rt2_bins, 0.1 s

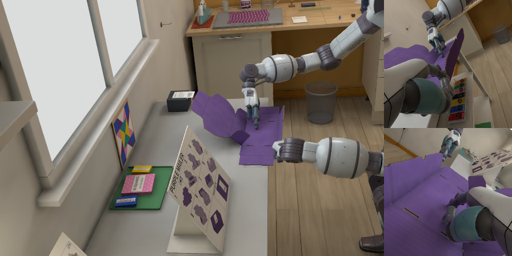R 669 -112 822, 1 15 -99, 3 99 15, 0, tips 44 96 118, 40 136 149, 7 50 81. L 545 298 834, 11 -26 -96, -33 90 -28, 0, tips 45 -96 117, 40 -136 149, 7 -50 80. Base. Camera 580 1923 1941, 17 -86 -48, -98 -13 -11

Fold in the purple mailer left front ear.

0 128 128 128 128 128 128 255 128 128 128 128 128 128 128 128 128 122 119 126 128 128 128 255 128 128 128 128 128 128 128 128 128 128 128 128
